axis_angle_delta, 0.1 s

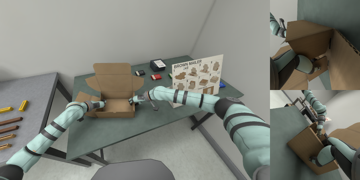R 494 -40 44, 17 27 -95, 11 95 29, 13, tips 11 29 103, 16 54 104, 3 55 105. L 541 176 42, 82 4 -58, 0 100 8, 0, tips 12 -32 104, 18 -42 105, 4 -41 104. Base. Head -5 42. Camera 129 -8 591, 67 -7 -74, -9 -100 1

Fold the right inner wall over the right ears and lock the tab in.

right position: 0.0 0.0 0.1; rotation: 0.92 0.40 0.00 1.2; gripper: 0.0; thumb: 0.5 2.9 -1.5; index: 0.1 -1.9 -0.8; middle: 0.1 -1.3 -0.5
left position: 0.0 0.0 -0.1; rotation: 0.24 -0.97 0.09 0.4; gripper: 0.0; thumb: 0.5 -3.4 -2.0; index: -0.3 1.9 -1.0; middle: 0.1 1.1 -0.7
base: 0.0 0.0 0.0
